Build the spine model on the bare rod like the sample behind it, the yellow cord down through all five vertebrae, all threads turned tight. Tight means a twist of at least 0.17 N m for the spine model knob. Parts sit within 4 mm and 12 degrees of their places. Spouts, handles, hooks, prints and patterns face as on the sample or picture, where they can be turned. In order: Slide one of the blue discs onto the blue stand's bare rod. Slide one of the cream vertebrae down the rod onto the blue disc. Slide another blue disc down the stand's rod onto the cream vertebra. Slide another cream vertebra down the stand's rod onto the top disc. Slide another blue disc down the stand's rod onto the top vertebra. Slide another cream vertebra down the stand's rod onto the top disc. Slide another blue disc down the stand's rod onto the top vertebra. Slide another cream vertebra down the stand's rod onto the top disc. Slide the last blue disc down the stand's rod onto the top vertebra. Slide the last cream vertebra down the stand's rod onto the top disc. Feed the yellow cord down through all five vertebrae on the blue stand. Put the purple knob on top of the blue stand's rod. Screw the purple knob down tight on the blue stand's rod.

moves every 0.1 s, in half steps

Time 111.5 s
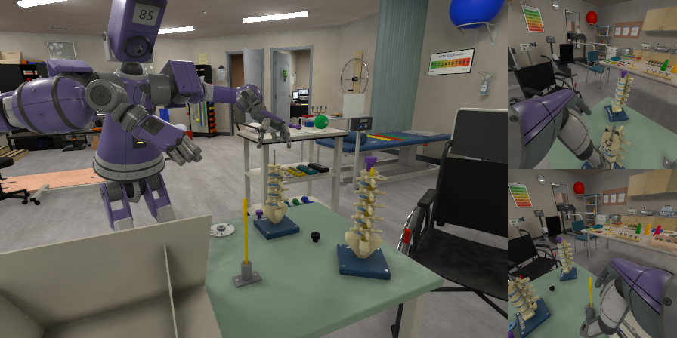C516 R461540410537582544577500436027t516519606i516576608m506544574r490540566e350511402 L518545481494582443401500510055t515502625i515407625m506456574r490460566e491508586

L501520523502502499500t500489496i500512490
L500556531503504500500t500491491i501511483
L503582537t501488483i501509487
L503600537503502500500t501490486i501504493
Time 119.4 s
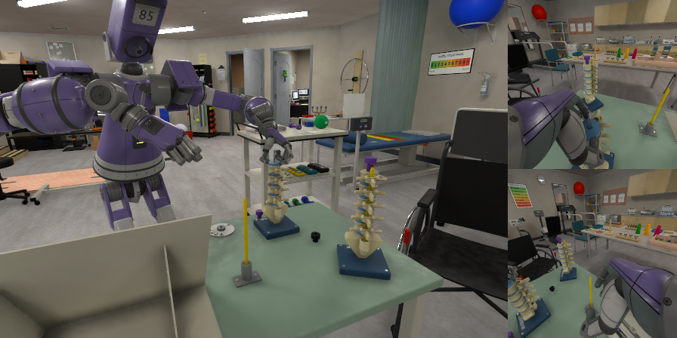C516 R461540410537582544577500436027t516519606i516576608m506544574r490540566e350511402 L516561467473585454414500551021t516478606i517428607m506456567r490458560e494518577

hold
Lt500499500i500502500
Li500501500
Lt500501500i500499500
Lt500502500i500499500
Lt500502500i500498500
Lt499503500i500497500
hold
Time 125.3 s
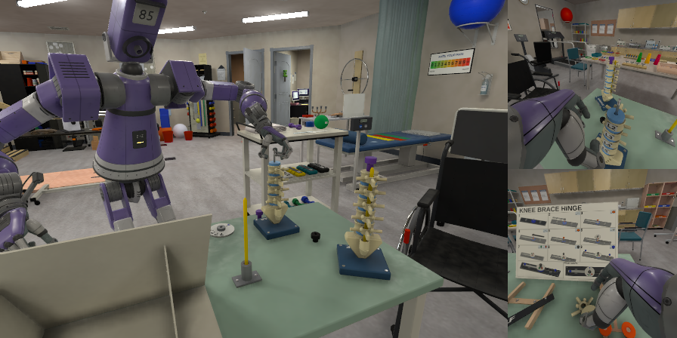C516 R374595393557582510518500402031t515515625i515578626m506544574r490540566e288534459 L517560484482582446406500533027t516483607i517424607m506456574r490460566e489502590

R487546490500510500500
R499526496
R502512499
R500502500498502501500
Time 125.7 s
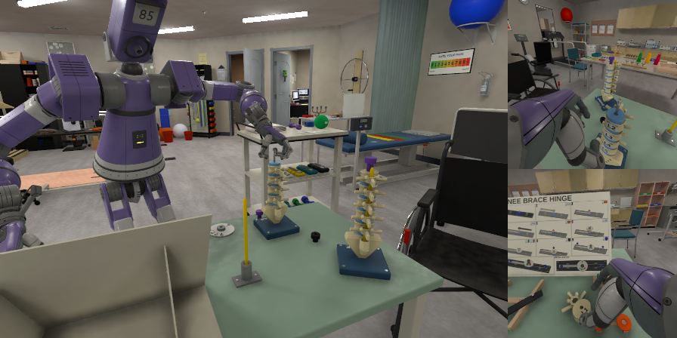C516 R372601391557581508513500401031t515515625i515578626m506544574r490540566e290538461 L517560484482582446406500533027t516483607i517424607m506456574r490460566e489502590

hold
hold
hold
hold
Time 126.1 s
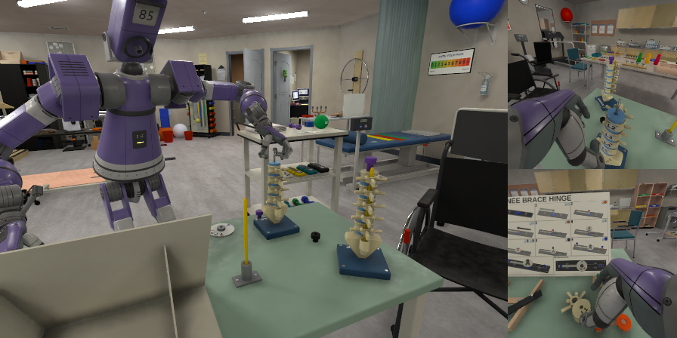C516 R372601391557582507513500401031t515515625i515578626m506544574r490540566e290539462 L517560484482582446406500533027t516483607i517424607m506456574r490460566e489502590

R514512501500498500500
R528524502
R531534502
R523538502
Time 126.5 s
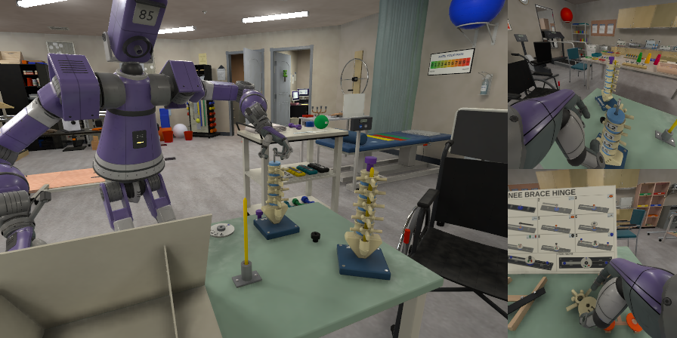C516 R377606392557582508514500401031t515515625i515578626m506544574r490540566e294544462 L517560484482582446406500533027t516483607i517424607m506456574r490460566e489503590

R513536502500498500500
R504528502
R500516500
hold
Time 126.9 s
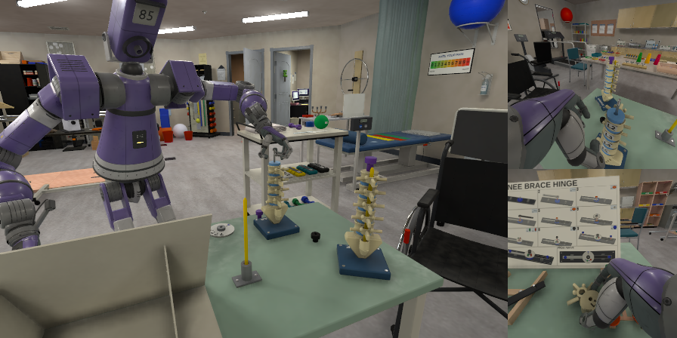C516 R378611392557582508514500401031t515515625i515578626m506544574r490540566e296547461 L517560484482582446406500533027t516483607i517424607m506456574r490460566e489503590

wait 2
Rt500506500i500494500
Rt500512500i500489500
Rt500512500i500488500
Rt500502499i500497499r500500499
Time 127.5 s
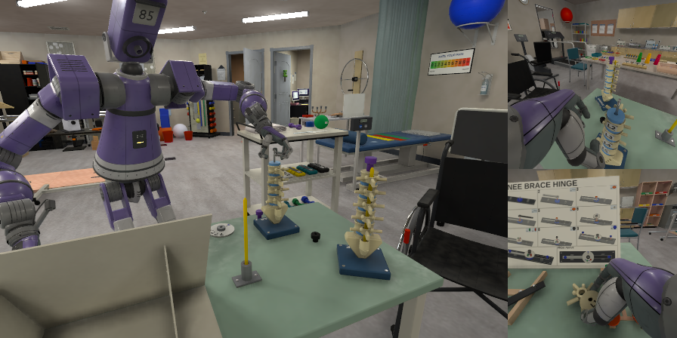C516 R378611392557582508514500401022t515521625i515573626m506544574r490540566e296547461 L517560484482582446406500533027t516483607i517424607m506456574r490460566e489502590

Rt501506498i501493498m500500497r500500497
Ri501492498
Rt501510498i501491498m500500497r500500497
Rm500500497r500500497
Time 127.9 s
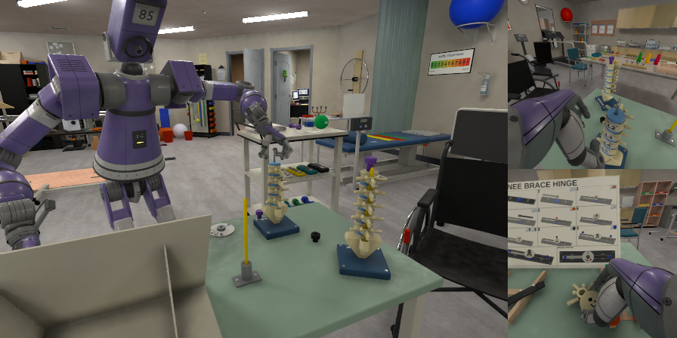C516 R378611392557582508514500401022t515521624i515572625m506544571r490540563e296547461 L517560484482582446406500533027t516483607i517424607m506456574r490460566e489502590

Rt500509499m500500497
Rm500500497r500500497
hold
R500490500m500500497r500501497
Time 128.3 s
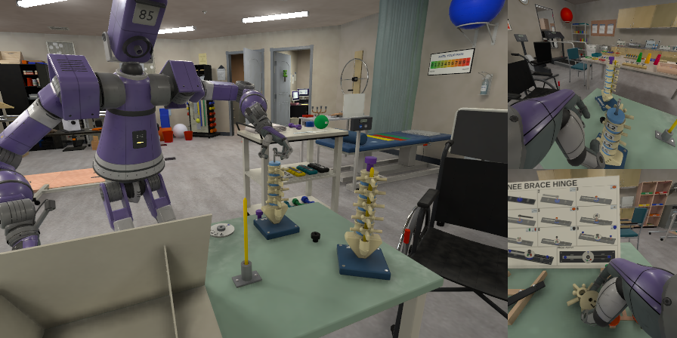C516 R378611392557582508514500401022t515521625i515572625m506544567r490540560e296547461 L517560484482582446406500533027t516483607i517424607m506456574r490460566e489502590

R499472498
R506452500
R522434505500498500500m500501498r500501499e491484492
R546430511
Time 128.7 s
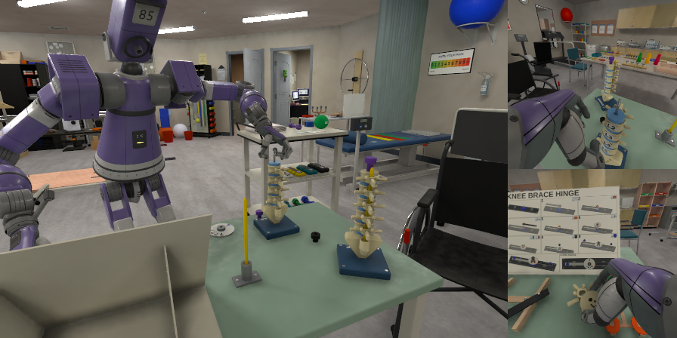C516 R380603392557582508515500401022t515521625i515572625m506544565r490541558e294545461 L517560484482582446406500533027t516483607i517424607m506456574r490460566e489502590

R573438514500496500500
R593452520500496500500
R600462522500496500500
R603470522500496500500
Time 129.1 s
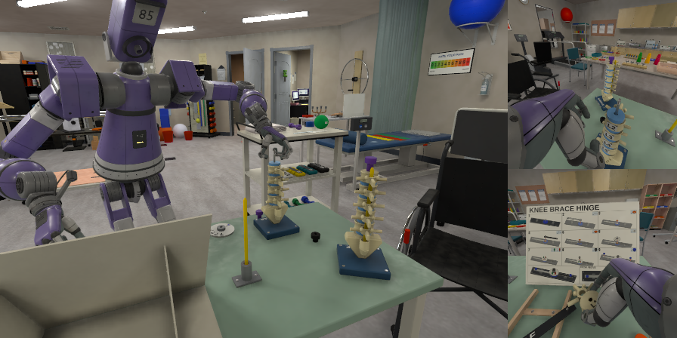C516 R397592396556582510517500401023t515521625i515572625m506545564r490542557e303553458 L517560484482582446406500533027t516483607i517424607m506456574r490460566e489503590

R603474522500494500500
R603476522
R604478524502496499500e587542473
R604480524502496499500
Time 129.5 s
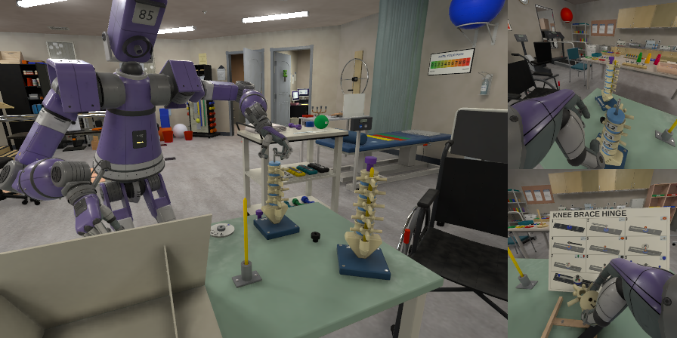C516 R419587401556582512520500402023t515521625i515572625m506545564r490542557e320563453 L517560484482582446406500533027t516483607i517424607m506456574r490460566e489503589

R606482523500494500500
R606482523
R603482522500496500500
R602484524500496500500
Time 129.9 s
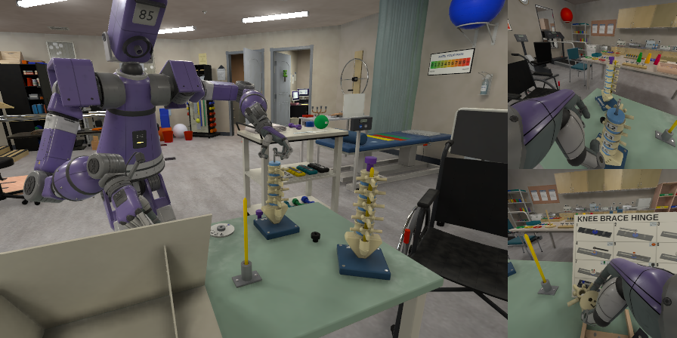C516 R441583406556582513523500403023t515521625i515572625m506545564r490542557e342569449 L517560484482582446406500533027t516483607i517424607m506456574r490460566e489503590

R600484522499496498500
R585486520499496498500
R563490515
R536494509t502509499r500501499e533496496
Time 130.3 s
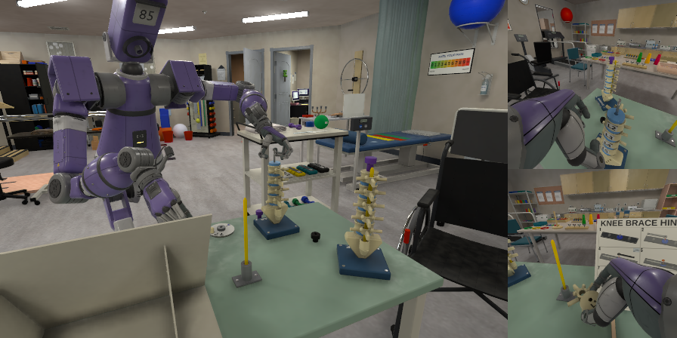C516 R459580410555582514526500403023t515521625i515572625m506545564r490542557e359570449 L517560484482582446406500533027t516483607i517424607m506456574r490460566e489503590

R517496504
hold
R500500500
R500500500
hold
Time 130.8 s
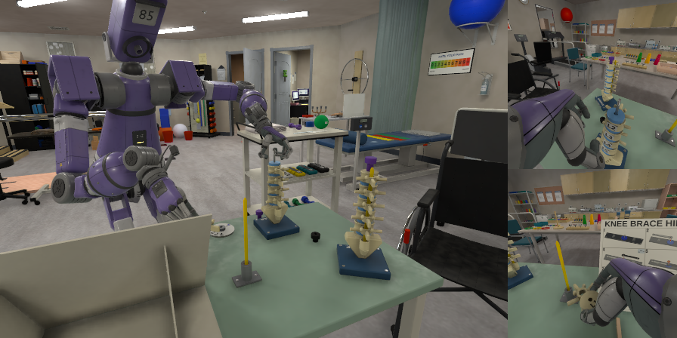C516 R461580410556582514526500403023t516521625i515572625m506545564r490543556e361570448 L517560484482582446406500533027t516483607i517424607m506456574r490460566e489503590

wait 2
B500502498
B499505495
B498508491
B497510489
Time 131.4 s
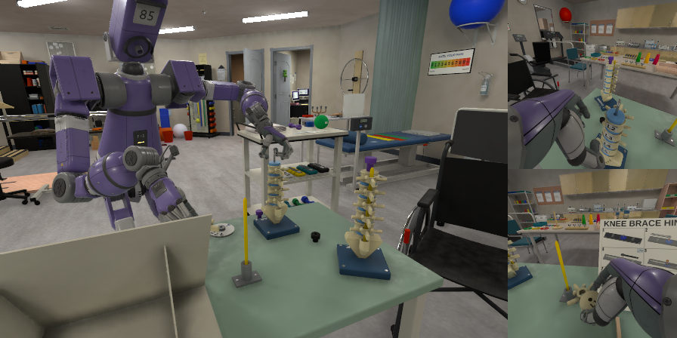C516 R461580411556582514524500403023t516521625i515572625m506545564r490543556e361570450 L518560483481582447406500534027t516483607i517424607m506456574r490460566e491502590

B497513486
B496515483
B496518481
B495520479
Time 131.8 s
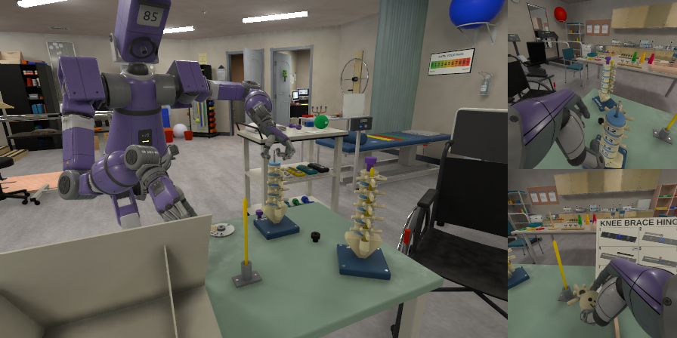C516 R459580412556582511520500402023t516521625i515572625m506545564r490543556e361570456 L519560482478582447408500538027t516483607i517424607m506456574r490460566e498503590

B495522476
Rt500509498 B495524473
B494527471
B493529469
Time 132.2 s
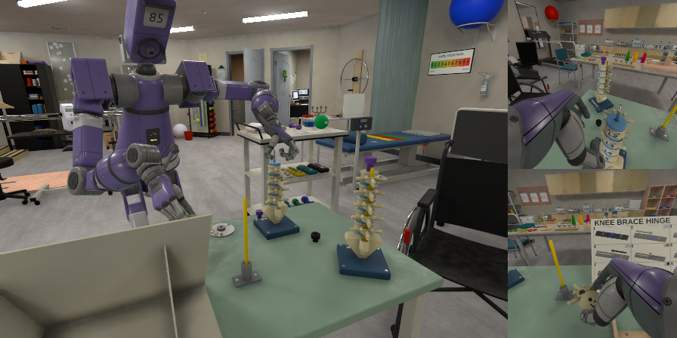C516 R457580415557582507512500401023t515521625i515572625m506545564r490543556e362570466 L522560480475582449411500545027t516483607i517424607m506456574r490460566e509503589

B493530467
B493532465
B493533464
B492535462
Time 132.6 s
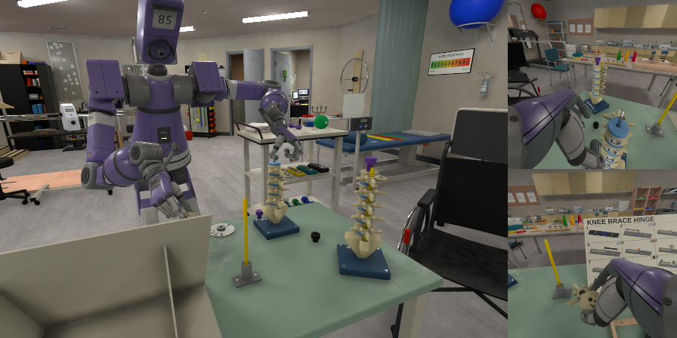C516 R454580419558582501502500400023t515521624i515572625m506545564r490543556e365570480 L525560477470582452416500554027t516483607i517424607m506456574r490460566e523503587

B492536460
B492538458
B492539458
B491541456
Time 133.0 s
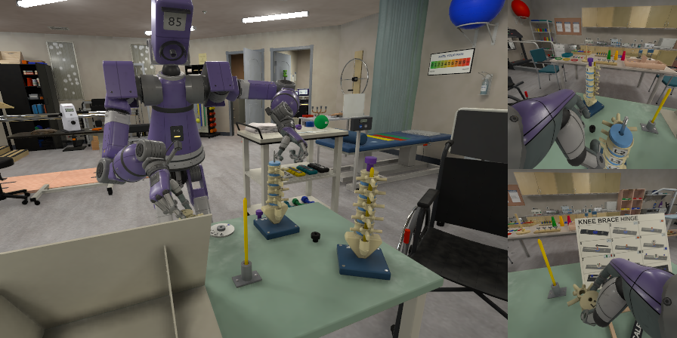C516 R451580424557582494490500400023t515521624i515572625m506545564r490543556e370570495 L529560473464582456423500564027t516483607i517424607m506456574r490460566e540503582

B491541456
B491541455
B491542454
B491543454
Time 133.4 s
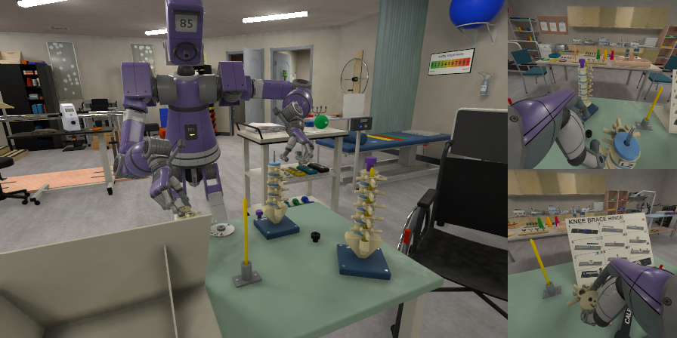C516 R448580430556582487477500403023t515521624i515572625m506545564r490543556e377570510 L532560468459582461432500573027t516483607i517424607m506456574r490460566e557503575

B491543454
B491542454
B492541455
B492541455
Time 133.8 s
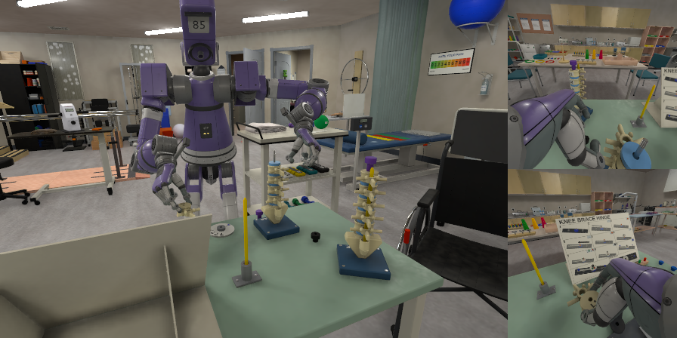C516 R447580436554582479464500407023t515521624i515572625m506545564r490543556e387570526 L535560463454582467442500582027t516483607i517424607m506456574r490460566e574503565

B491541456
B491541456
B491541456
B492539458
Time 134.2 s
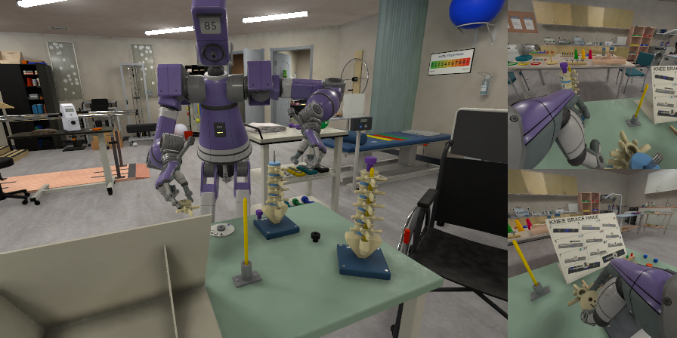C516 R446580442551582473453500412023t515521624i515572625m506545564r490543556e398570539 L537560458450582473453500588027t516483607i517424607m506456574r490460566e589503554

B492538459
B492536460
B492534462
B493533464
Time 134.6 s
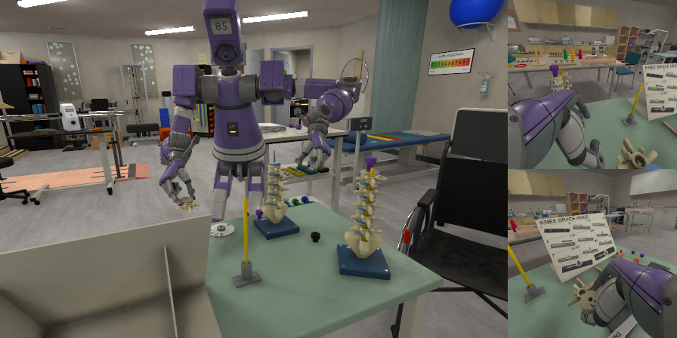C516 R446580448547582467443500418023t515521624i515572625m506545564r490543556e410570549 L538560452447582479464500593027t516483607i517424607m506456574r490460566e601503542

B493532466
B493530468
B494528469
B494526471
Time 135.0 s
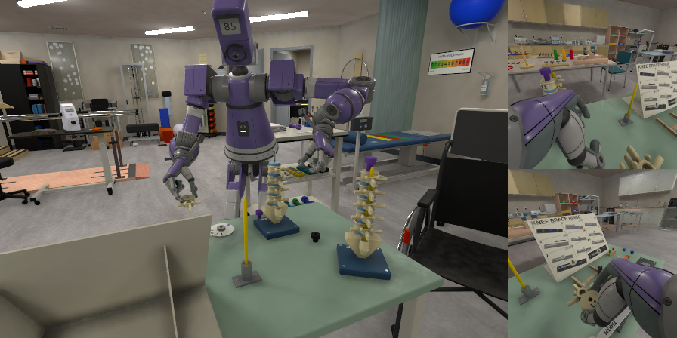C516 R446580452544582462435500424023t515521624i515572625m506545564r490543556e420570557 L539560448445582484473500596027t516483607i517424607m506456574r490460566e610503531

B495524474
B495521477
B495519479
B496517482
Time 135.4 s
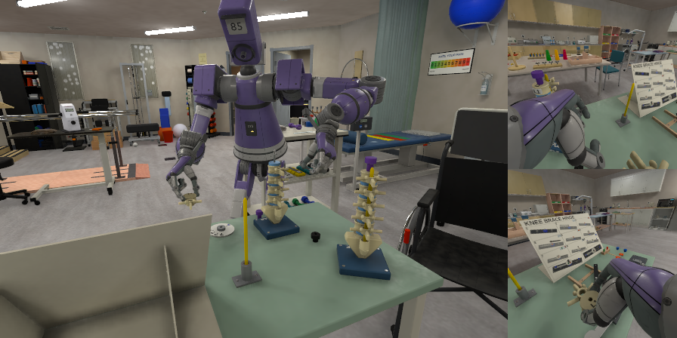C516 R447580456541582460430500429023t515521624i515572625m506545564r490543556e428570562 L539560445444582488480500598027t516483607i517424607m506456574r490460566e615503523

B497515484
B497512487
B497509490
B498506493
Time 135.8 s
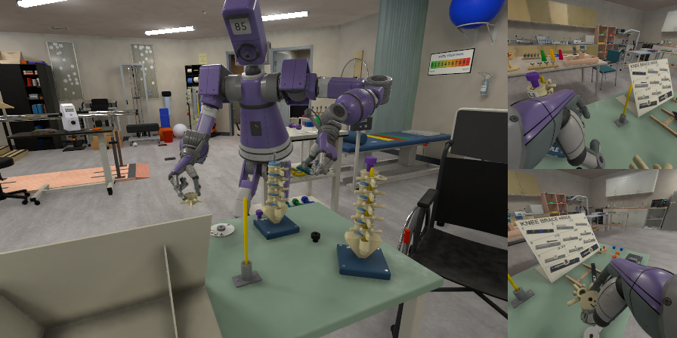C516 R447580457539582458427500431023t515521624i515572625m506545564r490543556e433570564 L539560443444582491484500599027t516483607i517424607m506456574r490460566e618503518

B499504495
hold
hold
hold
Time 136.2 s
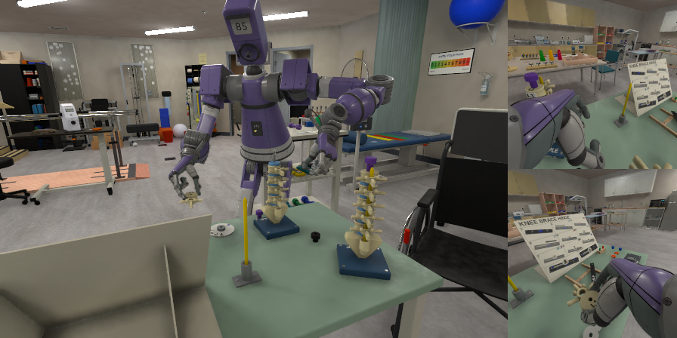C516 R447580458539582458427500432023t515521624i515572625m506545564r490543556e434570565 L538560443444582491485500599027t516483607i517424607m506456574r490460566e619502517

hold
R503482500
R510462502500498500500
R527438504500496500500
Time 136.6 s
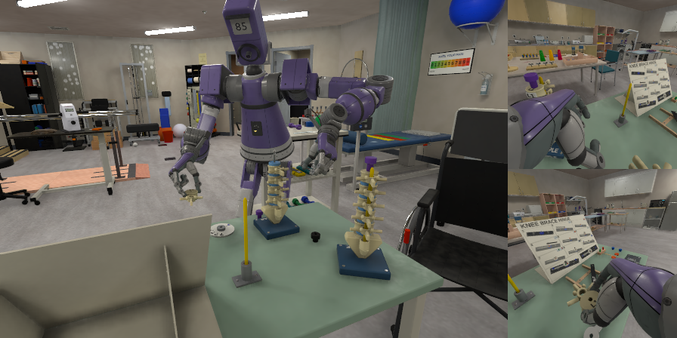C516 R448576458539582458427500432023t515521624i515572625m506545564r490543556e434569563 L538560443444582491485500599027t516483607i517424607m506456574r490460566e619502517

R546428508500494500500e506490464
R566426510500494500500e495482457
R578430512500494500500e488474449
R585434514500494500500e492472444
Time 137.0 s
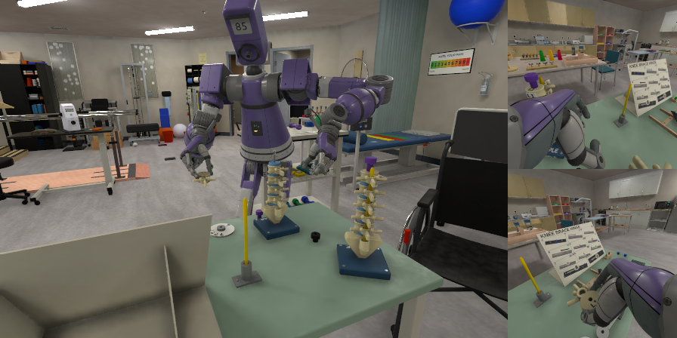C516 R461562460540582459430499429023t515521624i515572625m506545564r490543556e433566555 L538560443444582491485500599027t516483607i517424607m506456574r490460566e619502517

R588440514502494499500e492466438
R590444513502492499500e490456433
R590446513500492500500e490448427
R594448515500492500500e498442423
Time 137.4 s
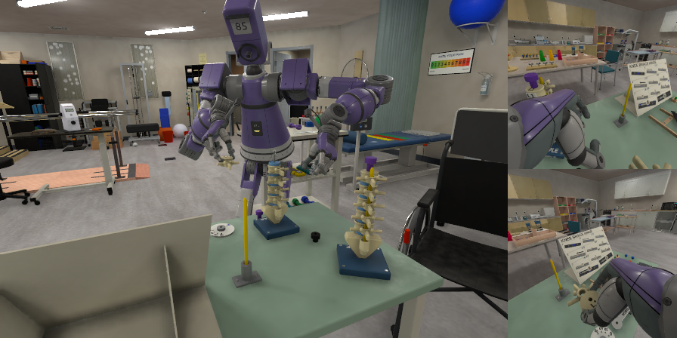C516 R479550463542582461433499426023t515521624i515572625m506545564r490543556e432557541 L538560443444582491485500599027t516483607i517424607m506456574r490460566e619503517

R595450516500494500500e509434421
R595454516502494499500e519430423
R597460515502492499500e526428425
R597466515e533426430
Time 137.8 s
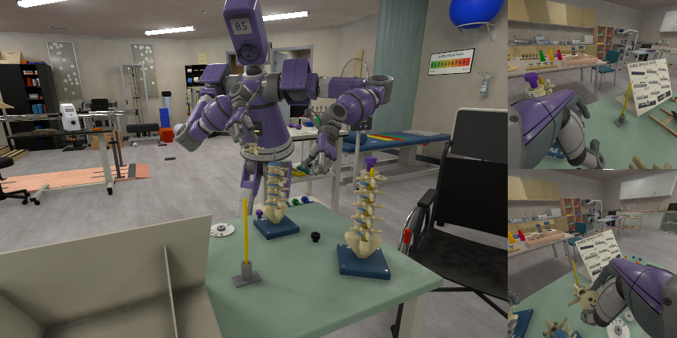C516 R500540466544582463436500423023t515521624i515572625m506545564r490543556e435543525 L538560443444582491485500599027t516483607i517424607m506456574r490460566e619503517

R590476516500494500500e536428443
R571490513500494500500e529442460
R549504508e518462474
R524508503e505478488
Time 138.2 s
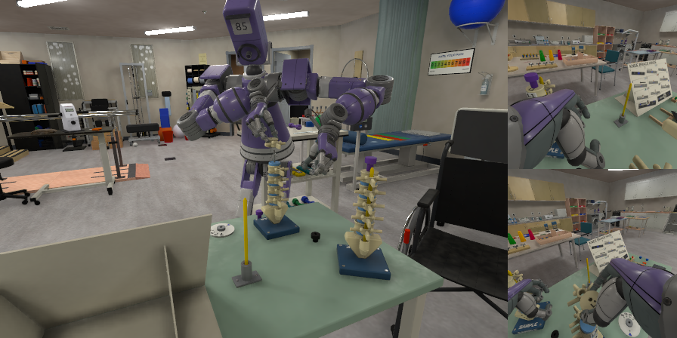C516 R515538469545582464439499421023t515521624i515572625m506545564r490543556e441531516 L538560443444582491485500599027t516483607i517424607m506456574r490460566e619503517

Re498480491
R503500500
R500500500e492486497
hold
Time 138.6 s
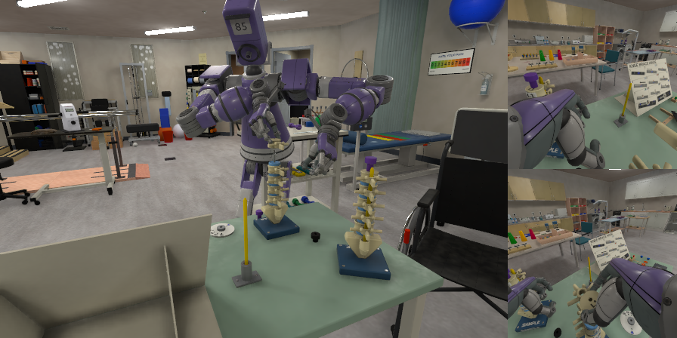C516 R516539469545582465439499421023t515521624i515572625m506545564r490543556e441528514 L538560443444582491485500599027t516483607i517424607m506456574r490460566e619502517

hold
hold
hold
R500506497500498500500
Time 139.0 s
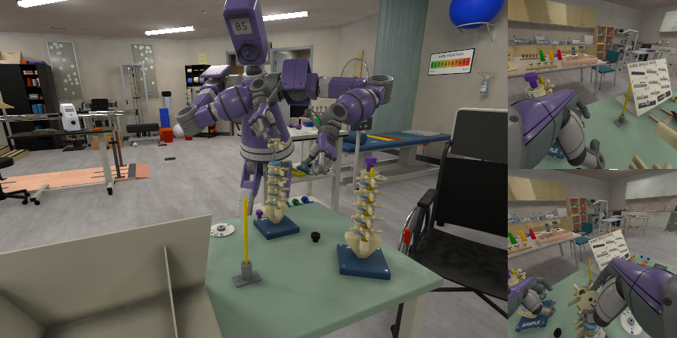C516 R516538469545582465439500421023t515521624i515572625m506545564r490543556e440527514 L538560443444582491485500599027t516483607i517424607m506456574r490460566e619502517

R502512496
R502516496
R502518499
R500524500
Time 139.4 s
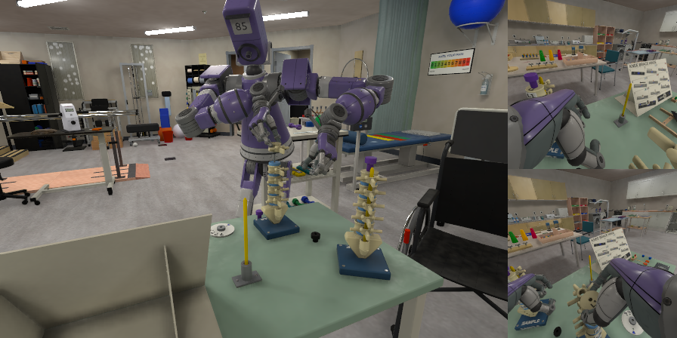C516 R516542469546582465440500420023t515521624i515572625m506545564r490543556e440529515 L538560443444582491485500599027t516483607i517424607m506456574r490460566e619502517

R498530501
R500534500
R500534500e492512506
R500528500
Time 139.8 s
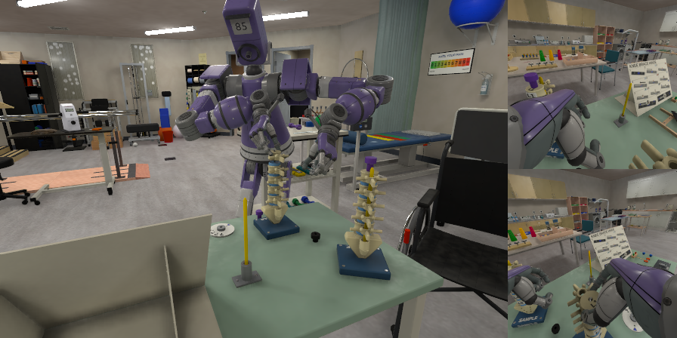C516 R516549468546582465440500420023t515521624i515572625m506545564r490543556e439532517 L538560443444582491485500599027t516483607i517424607m506456574r490460566e619502517

R500520500
R500510500
hold
hold
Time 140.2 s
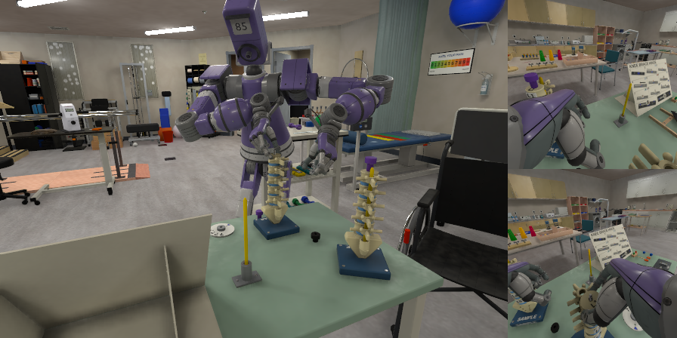C516 R516551468546582465440500420023t515521624i515572625m506545564r490543556e438533518 L538560443444582491485500599027t516483607i517424607m506456574r490460566e619502517

Rt501507499i501494499
Rt500502500i500498500
Rt500499500i500501500
Rt500499500i500501500
Rt500498500i500502500
Rt500498500i500502500
Rt500497500i500502500
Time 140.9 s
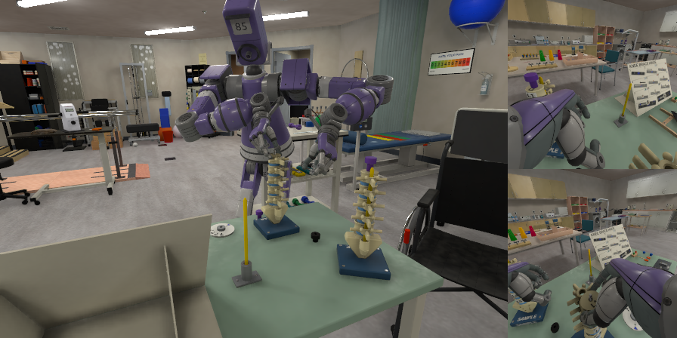C516 R516551468546582465440500420027t515518625i515575625m506545564r490543556e438533518 L538560443444582491485500599027t516483607i517424607m506456574r490460566e619502517

Rm500499504r500499504
Rt500499500i500501500m500500506r500498506
Rm500500506r500497507
Rm500500506r500499505
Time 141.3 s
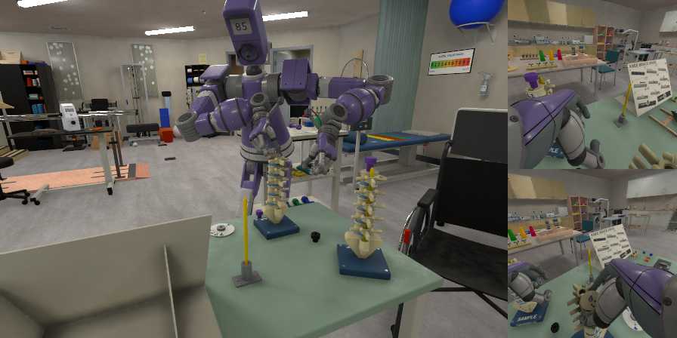C516 R516551468546582465440500420029t515517625i515576625m506544570r490540563e438533518 L538560443444582491485500599027t516483607i517424607m506456574r490460566e619503517

Rm500499505r500500504
Rr500500502
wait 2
Lt500501501i499498502m500500501
Lt501505508i500492510m499499512
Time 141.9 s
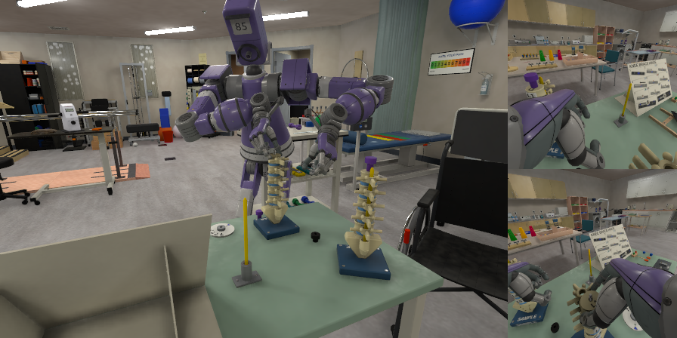C516 R516551468546582465440500420028t515517625i515576625m506543574r490540566e438533518 L538560443444582491485500599029t516483607i516422609m506457575r490460566e619503517

Lt501514515i502482516m498486535
Lt499523515i504476513m499463546
Lt499522508i506481506m501443536
Lt501514502i506491501m502453516
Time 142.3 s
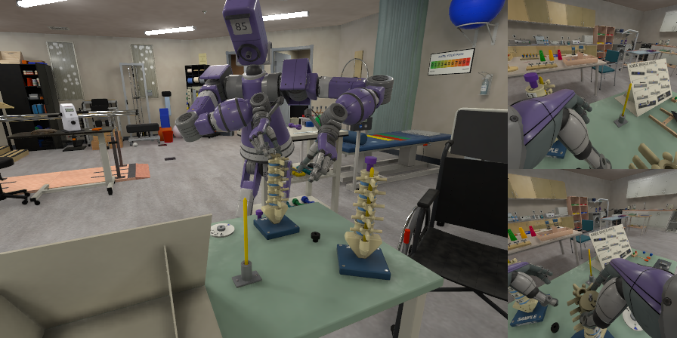C516 R516551468546582465440500420028t515517625i515576625m506543574r490540566e438533518 L538560443444582491485500599089t516508624i521395624m505411626r490460566e619503517

Lt499506499i504497500m501472502
Lt499503499
hold
hold
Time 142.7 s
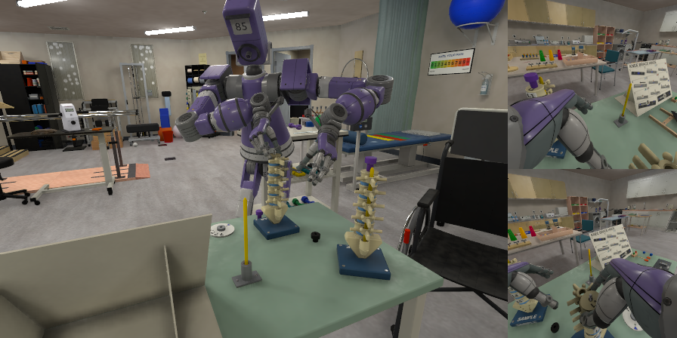C516 R516551468546582465440500420028t515517625i515576625m506543574r490540566e438533518 L538560443444582491485500599096t516512623i524394624m506394625r490460566e619503517

R494484505 L497482497499504496500t499494501i500502500m500502500
R483470511 L492462491498510491500t499487501i500507501m500508500
R461468522500502500500 L474446472497516484500t500483501i500512501m500512500
R439480531500504500500e449494514 L454440452496522480500t500486500i500514500m500512500
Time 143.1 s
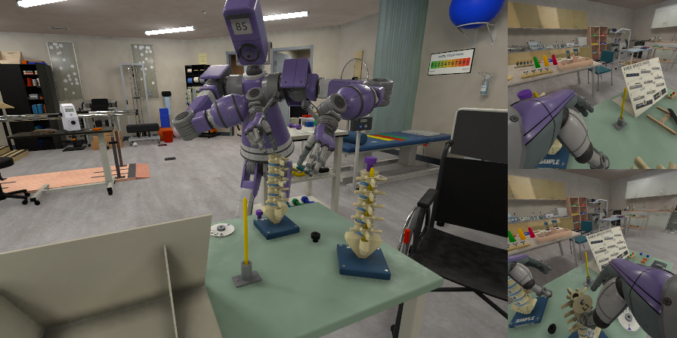C516 R511546472545582465439500421028t515517625i515576625m506543574r490540566e435532518 L535552439450586494493503600078t515498624i524404625m506404625r490460566e618505515

R423506518500506500500e431502530 L437446438496526477500t500486500i500513500m500512500
R412532499500506500500e421510543 L426454429496528474500t500487500i500512500m500512500
R415552478503506500500e428516551 L422466427496528474500t500487500i500513500m500512500
R419562467503508500500e436518552 L420474424495528475500t500489500i500513500m500512500
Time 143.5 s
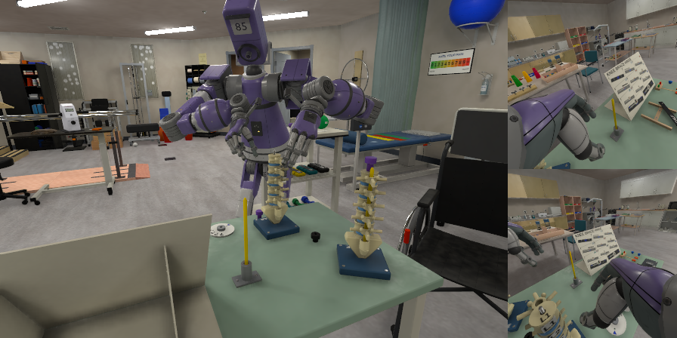C516 R494553471544582463435500424028t515517625i515576625m506543574r490540566e421534526 L521544425465594501514504599047t515482624i524421625m506419625r490460566e601519497

R424564460500508500500e448514547 L421478423494528474500t500491500i500512500m500512500
R427570457500508500500e457514545 L421486423494528474500t500501500i500500501m500505500
R429568453500508500500e467512539 L420492424494528474500t500498500i500502500r500500499
R430570455500508500500e473510533 L420500421492526475500t500501500i500503500m500502500r501500500
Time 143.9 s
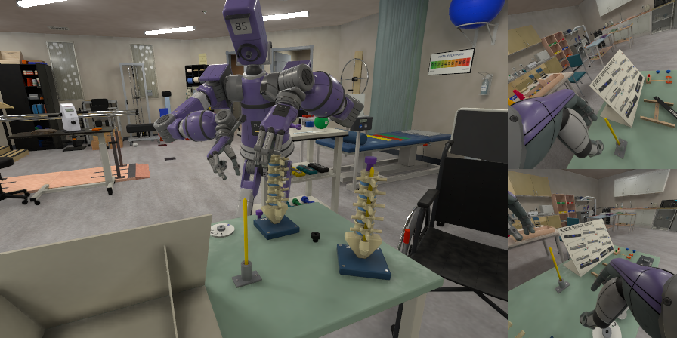C516 R478567461542582461431500427028t515517625i515576625m506543574r490540566e412536535 L504541409483599503535503594036t515478624i524427626m506426625r490460566e576518481

R434568456500508500500e481512527 L429524429492524475500t500497500i500506499m500505500r501500500
R438562458500508500500e488510520 L441540440493524477500t500497500r500500501
R452548465498506501500e493508514 L462546461493518482500t500497500m500501500r499500500
R466534476498504501500e497506508 L484544482495512488500t500499500m501501500
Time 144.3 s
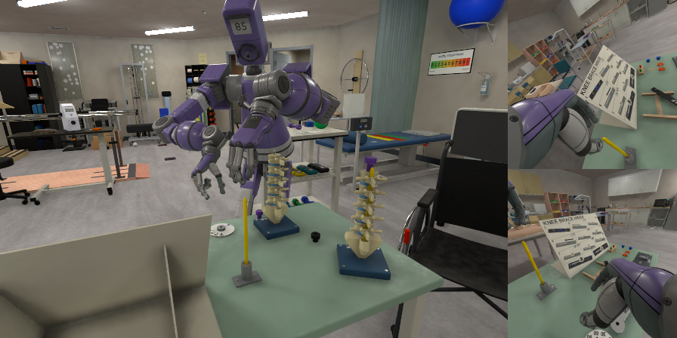C516 R467579453540582459428500431028t515517625i515576625m506543574r490540566e409538540 L494548399498600501549500587028t515475624i524432625m506431625r490460566e555514475

R485518489 L500532494498506494500t500498499m500502499
L502514496t500494499i500503500m500504499r500500498
R500500500 L502504499t500499500i500499500m500501500r501500500
Lt500496500i500501500m500501500r500500499
